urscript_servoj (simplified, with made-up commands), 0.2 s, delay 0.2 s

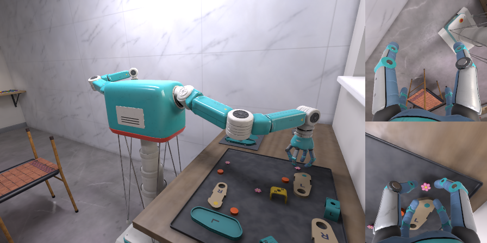R joints -47 66 53 76 77 -93 70, 69 -784 44, -1 0 -100, -42 -91 1, 48, tips 0 -31 123, 31 0 123, 0 30 123, -31 0 123. L joints 47 89 -25 126 -77 101 -39, 340 376 187, 0 0 -100, 0 -100 0, 126, tips 0 73 123, 73 0 123, 0 -73 123, -73 0 123. Torso joints 406. Base. Camera -805 -718 509, 81 48 -33, 49 -87 -5
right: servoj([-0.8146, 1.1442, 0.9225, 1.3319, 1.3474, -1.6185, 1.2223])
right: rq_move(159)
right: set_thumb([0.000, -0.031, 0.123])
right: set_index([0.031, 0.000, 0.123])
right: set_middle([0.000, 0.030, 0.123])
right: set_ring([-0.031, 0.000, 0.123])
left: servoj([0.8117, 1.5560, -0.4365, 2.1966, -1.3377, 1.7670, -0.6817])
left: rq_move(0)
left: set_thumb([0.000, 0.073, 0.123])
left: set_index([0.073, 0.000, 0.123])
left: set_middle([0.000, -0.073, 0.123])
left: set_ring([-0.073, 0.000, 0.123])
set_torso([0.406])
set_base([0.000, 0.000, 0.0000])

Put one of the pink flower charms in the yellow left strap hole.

right: servoj([-0.7757, 1.1166, 0.8590, 1.3208, 1.3197, -1.5726, 1.2164])
right: rq_move(221)
right: set_thumb([0.000, -0.017, 0.122])
right: set_index([0.016, 0.000, 0.122])
right: set_middle([0.000, 0.016, 0.122])
right: set_ring([-0.017, 0.000, 0.122])
set_base([0.000, 0.000, 0.0005])
